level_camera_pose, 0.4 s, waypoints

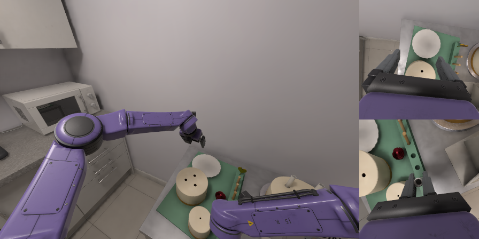R 192 575 236, 34 87 36, 73 0 -69, 21. L 77 446 535, 25 87 43, 87 0 -49, 94. Base. Camera 720, 0 50 86, 100 0 0
R548644309534587536573500431021 L519611384525587543587500451094 B500500500

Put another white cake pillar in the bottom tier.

R549634309534587536573500431000
